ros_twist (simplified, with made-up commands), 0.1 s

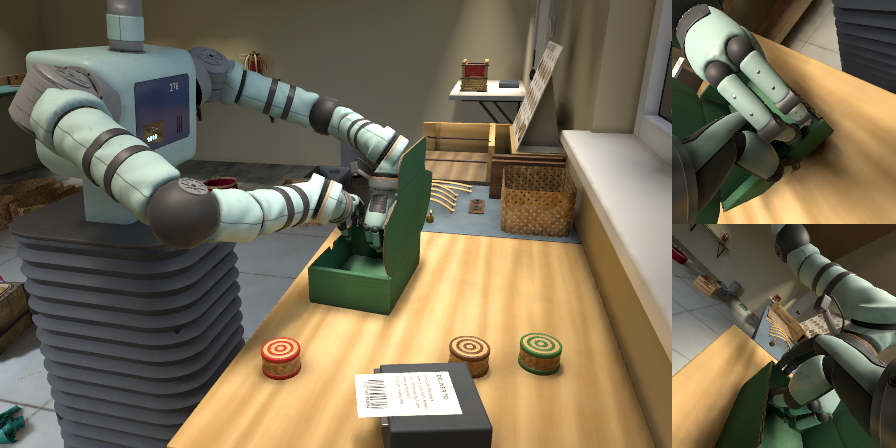R 449 88 873, 8 43 -90, 17 88 43, 30, tips 12 18 105, 18 60 106, 3 61 105. L 498 105 836, 3 34 -94, 6 94 34, 6, tips 12 -26 103, 16 -44 103, 3 -46 104. Base. Camera 702 -930 1279, -25 90 -35, 96 26 -2

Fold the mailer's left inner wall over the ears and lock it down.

right_twist: {linear: {x: 0.000, y: 0.000, z: 0.000}, angular: {x: 0.00, y: 0.00, z: 0.00}}
right_gripper: {position: 0.027}
right_thumb: {thumb_x: 0.000, thumb_y: 0.000, thumb_z: 0.000}
right_index: {index_x: 0.000, index_y: 0.000, index_z: 0.000}
right_middle: {middle_x: 0.000, middle_y: 0.000, middle_z: 0.000}
left_twist: {linear: {x: 0.000, y: 0.000, z: 0.000}, angular: {x: 0.00, y: 0.00, z: 0.00}}
left_gripper: {position: 0.000}
left_thumb: {thumb_x: -0.020, thumb_y: 0.120, thumb_z: 0.050}
left_index: {index_x: -0.010, index_y: -0.070, index_z: 0.040}
left_middle: {middle_x: -0.010, middle_y: -0.040, middle_z: 0.030}
cmd_vel: {linear: {x: 0.000, y: 0.000}, angular: {z: 0.00}}
